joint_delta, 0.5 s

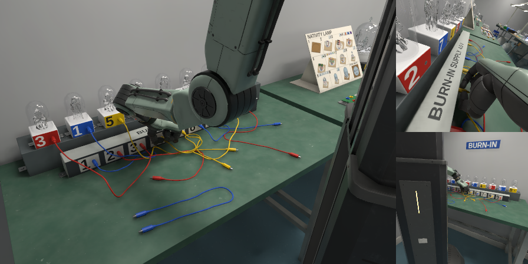R joints 21 6 71 -41 -79 123, 442 -296 25, 22 -19 -96, -64 -77 0, 0, tips 15 42 128, 25 67 132, 8 54 75, -14 52 67. Torso joints 836. Base. Camera 9 427 554, 34 -79 -51, -92 -39 0

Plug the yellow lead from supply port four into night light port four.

R500501497500501501516t506491501i498512499m500499510r500498509 B500500500
